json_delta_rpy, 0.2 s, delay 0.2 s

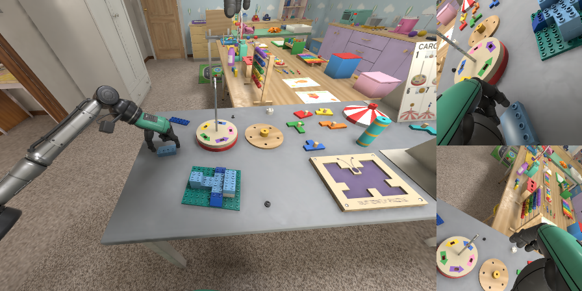R 544 15 394, 0 0 -100, 100 0 0, 96, tips 15 -12 123, 21 106 124, 4 106 125, -13 107 122, -28 104 102. L 576 237 26, 0 -1 -100, -29 96 0, 47, tips 15 -4 125, 15 -89 126, 6 -44 74, -10 -41 66, -21 -40 60. Base. Head 5 28. Camera 216 8 402, 71 8 -70, 8 -100 -2

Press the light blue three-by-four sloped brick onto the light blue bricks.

{"left": {"position": {"x": 0.6, "y": 0.0, "z": -0.6}, "grip": 0.54, "index": {"index_x": -0.2, "index_y": 2.7, "index_z": -0.7}}}
